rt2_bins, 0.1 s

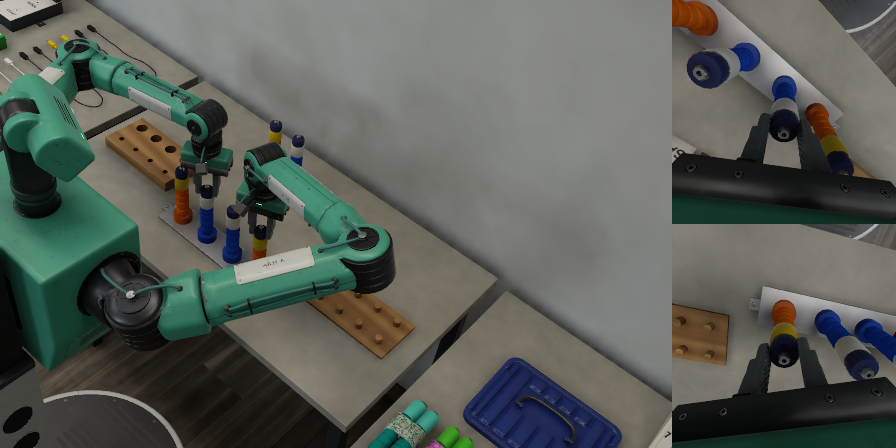R 498 -134 173, 1 0 -100, -38 92 0, 30. L 500 47 173, 0 0 -100, -49 87 -1, 31. Base. Camera -439 -969 1477, 59 40 -71, 65 -75 12

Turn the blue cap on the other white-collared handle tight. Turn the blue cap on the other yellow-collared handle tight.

0 128 128 128 128 128 89 199 128 128 128 128 128 89 202 128 128 128
